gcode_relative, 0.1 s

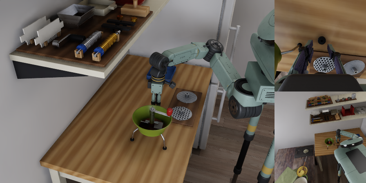R 620 -98 66, 0 0 -100, -14 -99 0, 44. Base. Camera 638 1049 945, 6 -82 -57, -100 -7 0

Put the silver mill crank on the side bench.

G91 G1 X-5.2 Y7.0 Z19.5 A0.0 B-0.1 C-0.7 S43.9
